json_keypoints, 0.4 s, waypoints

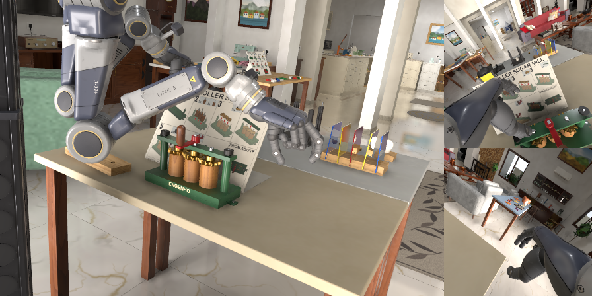R 461 -379 242, 31 -14 -94, 66 -68 32, 50, tips 15 14 125, 24 79 125, 6 79 125, -10 40 66, -22 39 60. L 369 73 294, 28 -13 -95, -80 -59 -15, 80, tips 15 1 125, 24 -94 125, 6 -94 125, -10 -40 66, -22 -39 59. Base. Camera 3 -998 479, 40 87 -30, 91 -39 10
{"right": {"points": [423.5, -362.6, 354.4, 438.2, -355.3, 230.4, 484.1, -403.3, 252.9], "thumb": [14.6, 14.3, 124.8], "index": [24.1, 79.2, 125.5], "middle": [6.0, 79.4, 125.1], "ring": [-10.1, 40.0, 65.9], "little": [-21.7, 39.1, 59.7]}, "left": {"points": [335.4, 88.8, 408.4, 329.3, 43.8, 286.6, 408.7, 102.3, 301.9], "thumb": [14.5, 0.7, 124.7], "index": [23.5, -93.9, 125.3], "middle": [6.2, -94.3, 125.2], "ring": [-9.8, -40.2, 66.2], "little": [-21.7, -39.3, 59.1]}, "base": [0.0, 0.0, 0.000]}

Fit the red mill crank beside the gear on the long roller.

{"done": true}
